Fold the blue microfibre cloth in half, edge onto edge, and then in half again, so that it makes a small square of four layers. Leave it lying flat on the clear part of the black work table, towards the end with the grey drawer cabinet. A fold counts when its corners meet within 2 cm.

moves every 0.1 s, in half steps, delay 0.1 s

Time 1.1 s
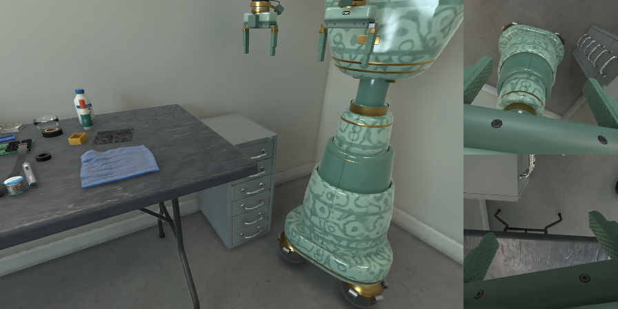C527 R523522498501600501572500431110e513445566 L572521432499600500428500570110e607437376

hold
E489500
E464500
E433500
E410500
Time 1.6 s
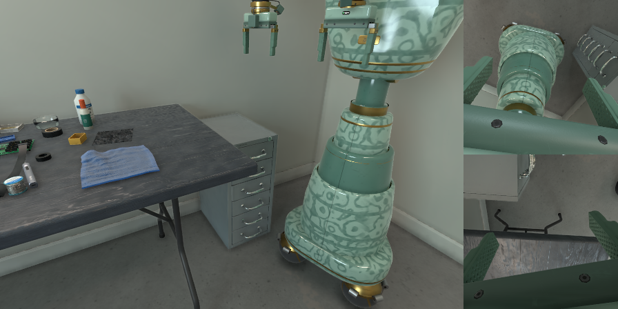C527 R523522498501600501572500431110e513445566 L572521432499600500428500570110e607437376

E406500
E426500
hold
hold
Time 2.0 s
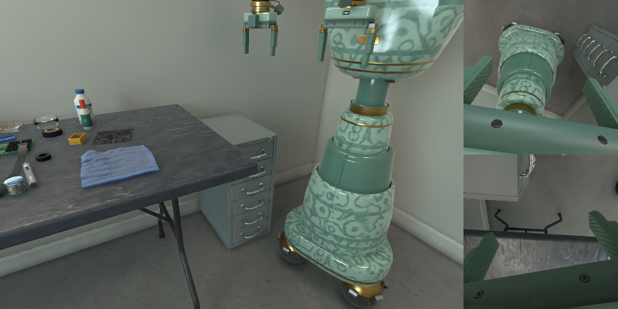C527 R523522498501600501572500431110e513445566 L572521432499600500428500570110e607437376

hold
hold
hold
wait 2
R488500486500492500492 L501500490
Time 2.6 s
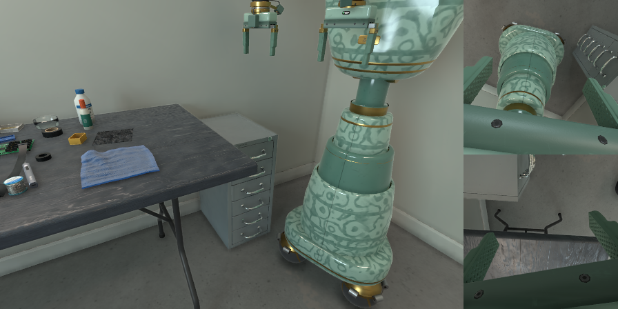C527 R523522498501600501572500431110e513445566 L572521432499600500428500570110e607437376

R474500470500484500472 L503500476
R457500451500474502500 L506500458
R441500435499464504479 L508500443
R432500425502458502500 L509498437
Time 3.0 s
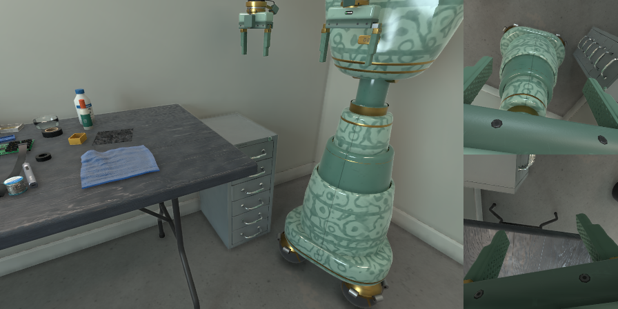C527 R516523490500600500582500442067e511459560 L573521426499600500428500570110e612435372

R430500423502458502479 L509498437
R430500423499458504500 L509500437
R430502423499456504490 L511500437
R428502423499456504500 L509500437
